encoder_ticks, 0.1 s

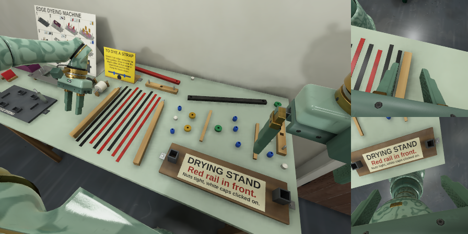R joints 121 34 -87 128 -101 111 -122, 332 -105 1092, 0 0 -100, 0 -100 0, 110. L joints 107 68 -125 71 -122 129 136, 353 545 897, -61 -3 -79, -4 100 0, 40. Torso joints 298. Base. Head 24 50. Camera 152 32 1328, 58 26 -77, 41 -91 0
3428,2439,1063,3504,895,3312,663,110,3262,2817,623,2858,661,3512,3593,40,298,0,0,2048,2325,2620

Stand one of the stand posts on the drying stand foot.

3428,2438,1063,3504,895,3312,663,110,3246,2813,630,2854,669,3498,3600,40,298,0,0,2048,2325,2620
